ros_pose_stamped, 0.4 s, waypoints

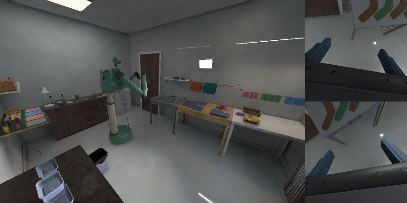R 668 -199 514, 56 0 -83, 0 -100 0, 110. L 667 200 514, 55 0 -83, 0 -100 0, 110. Base. Camera -372 -2141 887, 48 81 -34, 86 -51 0
right_pose: {position: {x: 0.6683, y: -0.1992, z: 0.5142}, orientation: {x: -0.956, y: 0.000, z: -0.292, w: 0.001}}
right_gripper: {position: 0.1096}
left_pose: {position: {x: 0.6668, y: 0.1999, z: 0.5138}, orientation: {x: 0.957, y: 0.001, z: 0.290, w: 0.001}}
left_gripper: {position: 0.1098}
base: {forward: 0.0000, left: 0.0000, turn_left: 0.000}

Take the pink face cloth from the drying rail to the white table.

right_pose: {position: {x: 0.6681, y: -0.1993, z: 0.5143}, orientation: {x: -0.957, y: -0.003, z: -0.292, w: 0.000}}
left_pose: {position: {x: 0.6665, y: 0.1998, z: 0.5140}, orientation: {x: 0.956, y: -0.003, z: 0.293, w: 0.000}}
base: {forward: 0.0495, left: -0.0599, turn_left: -0.135}
